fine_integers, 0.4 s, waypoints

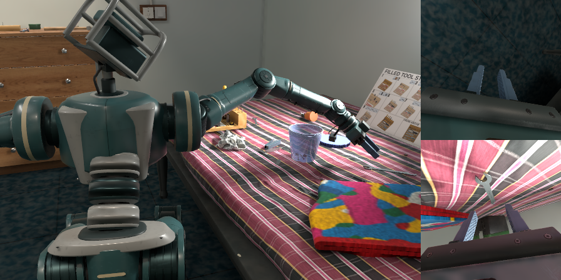R 124 -897 68, -41 -63 -66, 84 -54 -1, 57. L 459 314 2, 34 0 -94, 60 -77 22, 28. Base. Camera -1033 -112 575, 93 -15 -34, -16 -99 0
12411,-89686,6826,22327,12296,-10214,5720,45925,31377,188,28076,10122,4996,2849,0,0,0

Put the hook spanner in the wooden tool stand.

10235,-93356,1872,22162,12479,-10148,2912,45920,31363,207,28081,10122,4999,2849,-12,-22,1
